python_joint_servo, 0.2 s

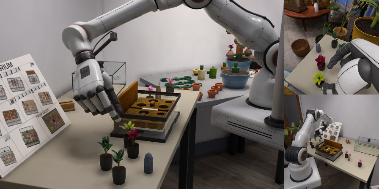R joints -51 48 68 1 105 -112, 308 510 116, -28 -41 -87, -67 73 -13, 20, tips 22 34 177, 30 98 178, 8 52 100, -13 48 93, -28 49 85. Torso joints 473. Base. Camera -567 1185 526, 71 -64 -30, -67 -74 0
arm.servo_j([-0.893, 0.836, 1.179, 0.021, 1.833, -1.950])
arm.gripper.move(0.020)
arm.move_thumb(0.022, 0.034, 0.177)
arm.move_index(0.030, 0.098, 0.178)
arm.move_middle(0.008, 0.052, 0.100)
arm.move_ring(-0.013, 0.048, 0.093)
arm.move_little(-0.028, 0.049, 0.085)
torso.move(0.473)
base.move(0.000, 0.000, 0.000)

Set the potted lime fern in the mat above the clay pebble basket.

arm.servo_j([-0.892, 0.839, 1.179, 0.022, 1.830, -1.951])
arm.gripper.move(0.019)
arm.move_middle(0.008, 0.051, 0.100)
arm.move_ring(-0.014, 0.048, 0.092)
arm.move_little(-0.027, 0.049, 0.086)
